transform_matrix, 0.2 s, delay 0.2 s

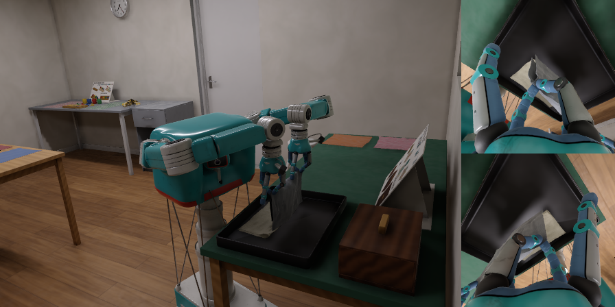R 477 -102 172, 0 0 -100, -97 -26 -1, 0, tips 0 0 119, 83 0 119, 0 10 120, -75 0 122. L 427 109 172, -1 0 -100, 97 26 -1, 0, tips 0 5 120, 76 0 122, 0 -6 120, -75 0 122. Base. Camera 1158 -900 635, -71 65 -29, 69 72 -8
right matrix: 0.262 -0.965 0.005 0.477 -0.965 -0.262 0.001 -0.102 0.000 -0.005 -1.000 0.172; gripper: 0.000; thumb: 0.000 0.000 0.119; index: 0.083 0.000 0.119; middle: 0.000 0.010 0.120; ring: -0.075 0.000 0.122
left matrix: -0.261 0.965 -0.011 0.427 0.965 0.261 -0.003 0.109 0.000 -0.011 -1.000 0.172; gripper: 0.000; thumb: 0.000 0.005 0.120; index: 0.076 0.000 0.122; middle: 0.000 -0.006 0.120; ring: -0.075 0.000 0.122
base: 0.000 0.000 0.000

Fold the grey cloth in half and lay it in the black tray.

right matrix: 0.263 -0.965 0.005 0.476 -0.965 -0.263 0.001 -0.102 0.001 -0.005 -1.000 0.169; thumb: 0.000 0.023 0.098; index: 0.084 0.000 0.117; middle: 0.000 -0.023 0.088
left matrix: -0.262 0.965 -0.010 0.426 0.965 0.262 -0.003 0.109 0.000 -0.011 -1.000 0.170; thumb: 0.000 -0.019 0.099; index: 0.076 0.000 0.121; middle: 0.000 0.028 0.085
